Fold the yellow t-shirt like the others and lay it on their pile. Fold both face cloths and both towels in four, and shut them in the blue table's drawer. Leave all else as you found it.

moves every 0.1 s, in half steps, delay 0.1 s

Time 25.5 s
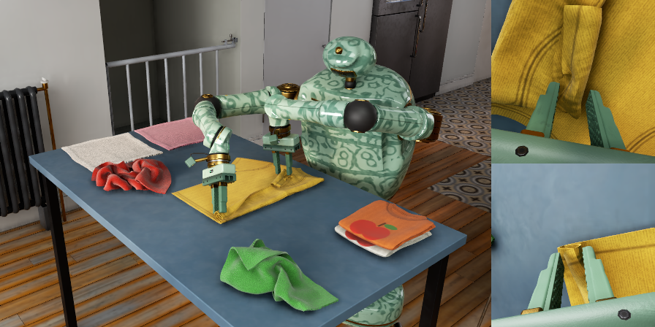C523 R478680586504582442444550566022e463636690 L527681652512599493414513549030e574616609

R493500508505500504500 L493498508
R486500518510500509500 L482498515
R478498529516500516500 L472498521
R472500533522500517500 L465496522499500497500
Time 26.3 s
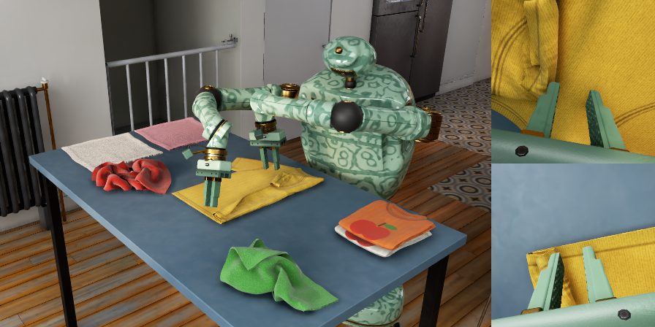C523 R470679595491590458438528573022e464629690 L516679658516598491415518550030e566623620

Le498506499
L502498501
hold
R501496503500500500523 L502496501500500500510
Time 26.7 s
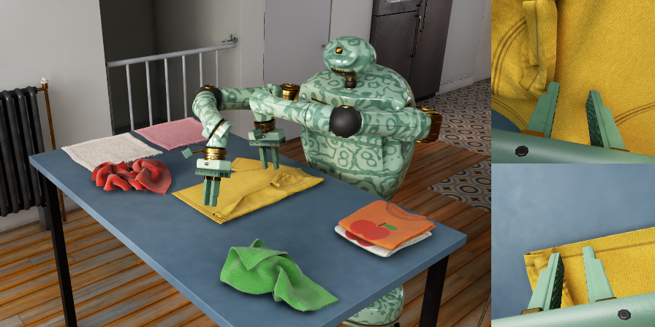C523 R470679595491590458438528573022e464629690 L516679658515598491415518549030e566624620

R499482508504498501500 L503484497
R496466518510496503500 L506466489501498503500
R497450530515494505500 L510450470501496504500
R498440537517492506500 L516442451501496504500
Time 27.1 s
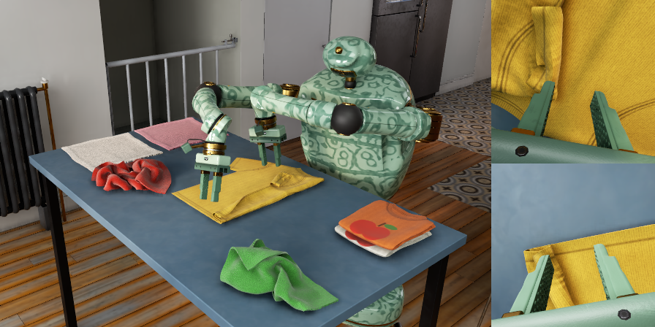C523 R469673599490593463436522573045e464624691 L517673655514599492414516548040e568620617

R502442540518492504500 L522442440503496505500
R504448541516490503500 L521448435501496504500
R511456539514486502500 L521456429498496506500
R515462538512482502500 L522462425497496510500
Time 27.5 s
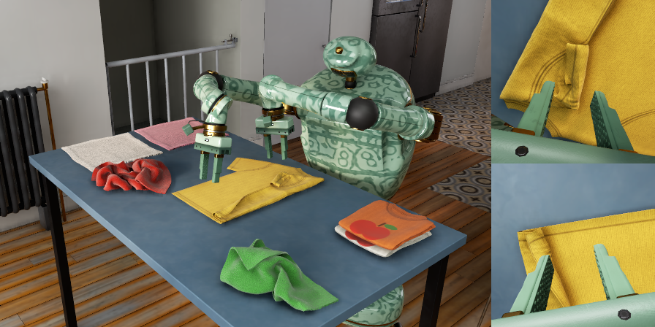C523 R470662607490596473429512570045e465615694 L522661641510599493412512545040e578613607

R520468536510484501500 L525468422497496510500
R524470535510486501500 L526472420496496507500
R526472536510486501500 L523474421496498507500
R526474536508486501500 L521474421498498508500
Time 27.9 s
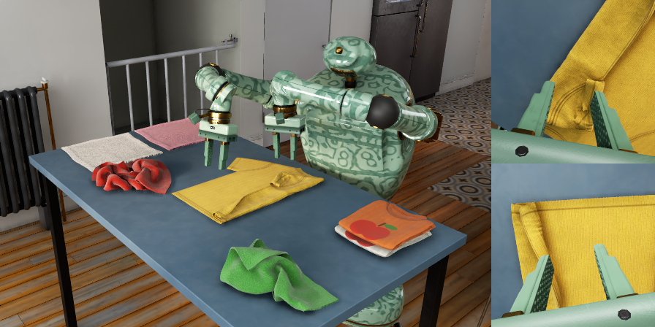C523 R475655615492597479421507561045e466610697 L527655623503600491410507543040e589609598

R531476535508486501500 L522476419498496508500
R535478536508486501500 L521476416496496507500
R538478538510486501500 L519478416496496507500
R543480537510484501500 L514480416496496507500
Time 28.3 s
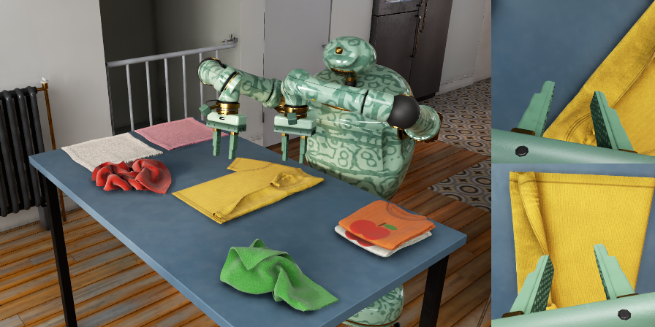C523 R482651623493598484415502553045e466606701 L531650605498599489409503540040e600607591

R555484537511480499500 L509484415494496506500
R567486540511476497500 L502486415492494506500
R575488541511476497500 L495488417492494506500
R579490540509476497500 L488490419492494506500
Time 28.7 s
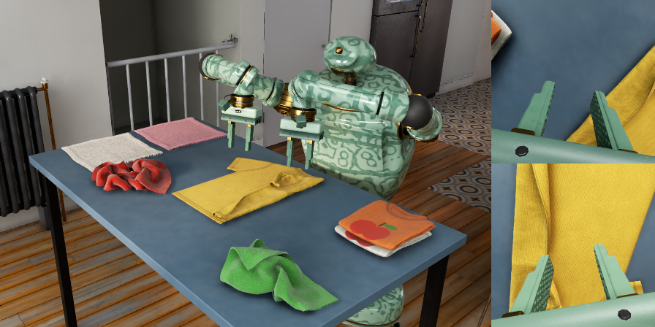C523 R495648631495599491408499538045e468603701 L532648587494599484407500537040e606607589

R582492539509478497500 L482494425491494503500
R582494539509478497500 L478494432491494501500
R584494538509478497500 L473494439492496504500
R583496535508480496500 L471496447492496504500
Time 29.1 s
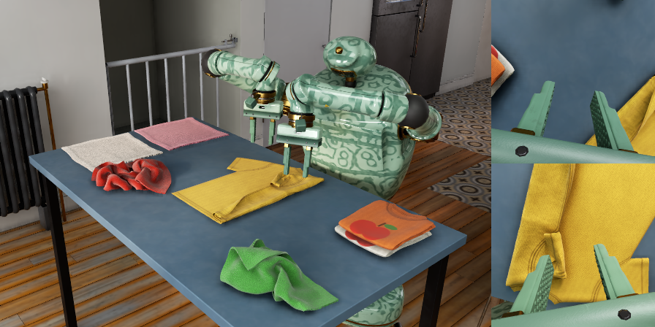C523 R510647638497600496403498524045e470600700 L528646573493598480406500533040e603607590

R567498526506486496500 L475498460493496502500
R549498518506490496500 L480498477
R529498509503494497500 L489500490497498501500
hold
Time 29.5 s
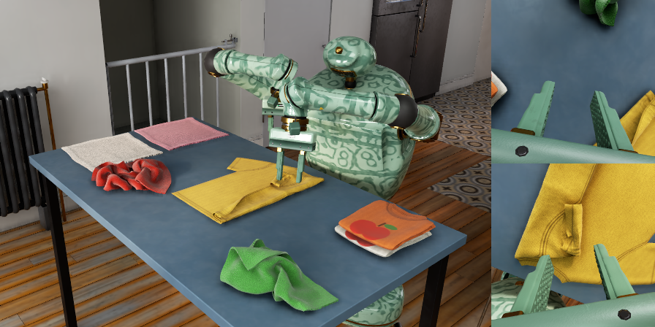C523 R523646643500600500401500514045e473598694 L523646565492597476405500531040e596608593

R501500503 L499498502497500501500
hold
hold
B500500499
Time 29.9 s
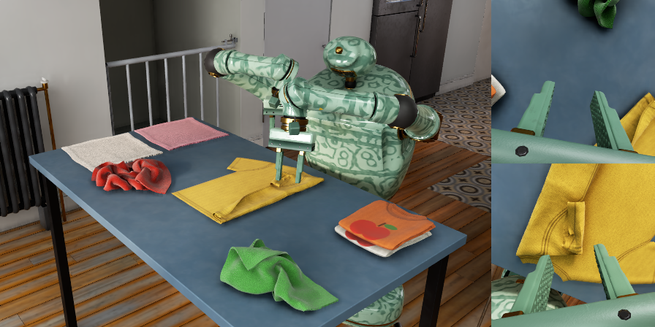C523 R523647643500600500401500514045e473599695 L523646565492597475405500531040e597608593

B500501493
B500501481
B501502466
B501503453
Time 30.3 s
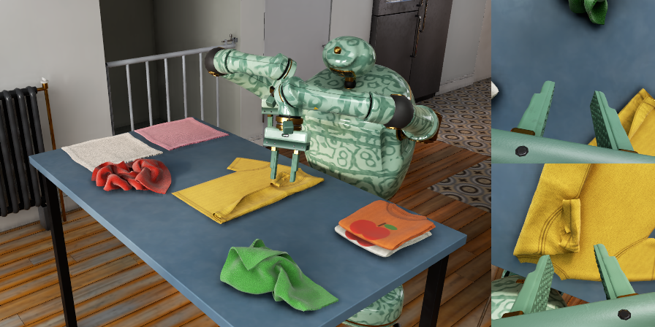C523 R520646647500600500402500519045e472599701 L515646569490597476407500536040e590608593

B501504442
B501505434
B502506429
B502505426
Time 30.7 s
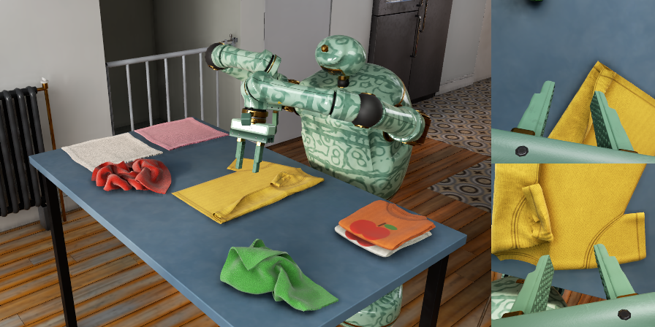C523 R510646661500600500406500535045e472599719 L493646585487597477414500551040e574608596

B501505426
B501505429
B501505435
B501504445
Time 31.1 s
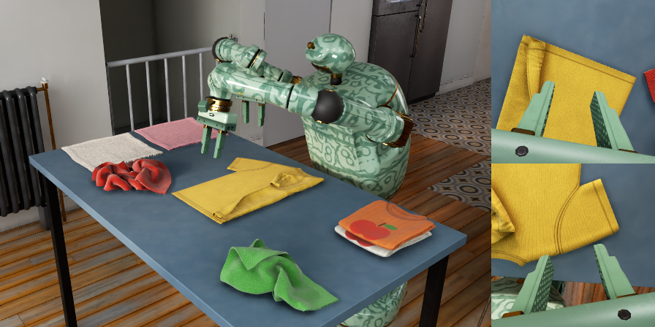C523 R502646681500600500416500555045e476599746 L468646610482597481427500568040e549608604

B501503456
B501502468
B501501481
hold
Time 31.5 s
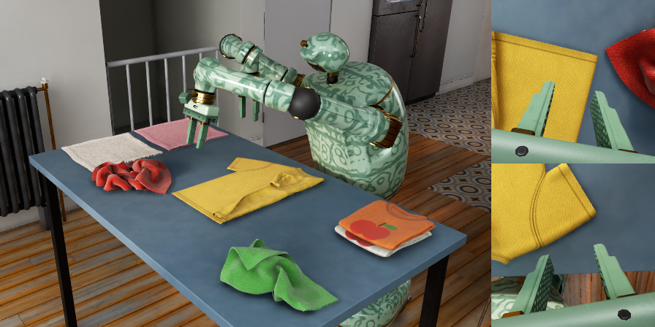C523 R498647693500600500424500565045e483599764 L456646627480597483436500577040e534608612

hold
hold
hold
hold
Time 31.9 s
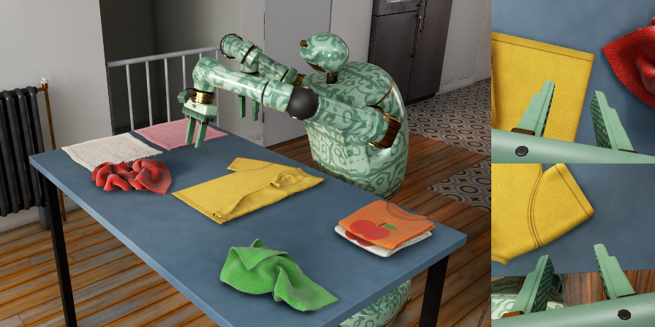C523 R498647693500600500424500565045e483599764 L456646627480597483436500577040e534608612

R498510499500498500495 L498510499500500500492
R496522499500496500500 L492522498499500502500
R492536498500494500500 L486536498
R491544495500494500500 L484544499497500503500
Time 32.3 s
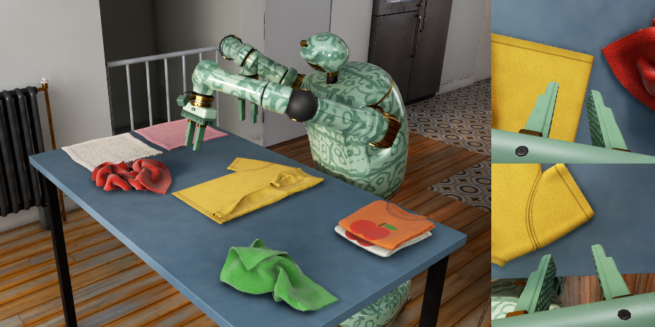C523 R498650693500600500422500563040e482600764 L455650627479596483436500577032e533609612

R491548495500492500500 L482550498
R490550497500492500500 L482550496497500503500
R489550496499492502500 L482550496499500504500
R491550495500490500500 L482550496498500506500
